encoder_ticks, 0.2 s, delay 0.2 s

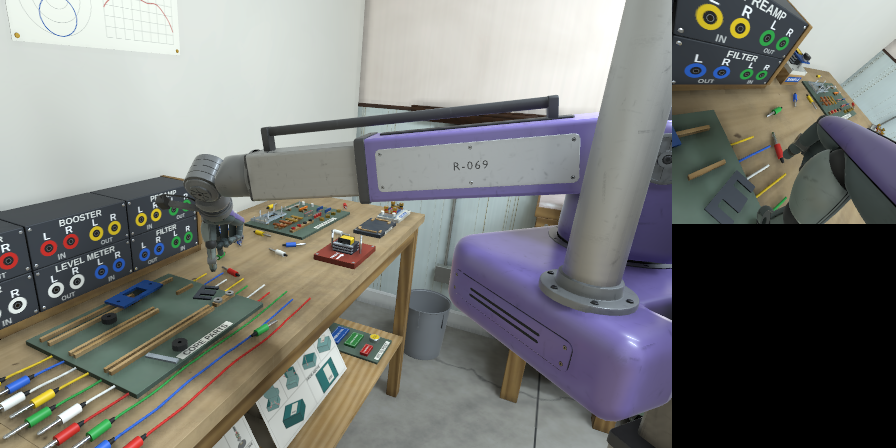R joints -50 80 166 -37 -70 80, 574 462 87, 1 0 -100, 94 -35 1, 36, tips 15 10 122, 15 85 123, 7 36 86, -9 31 78, -19 32 70. Torso joints 701. Base. Camera -312 568 466, 87 -37 -32, -38 -92 5
1484,2957,166,1624,1257,2959,36,15,10,122,15,85,123,7,36,86,-9,31,78,-19,32,70,701,0,0,2048

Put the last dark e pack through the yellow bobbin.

1455,2924,201,1614,1226,3047,36,15,10,122,15,85,123,6,36,87,-9,31,78,-18,32,71,701,0,0,2048
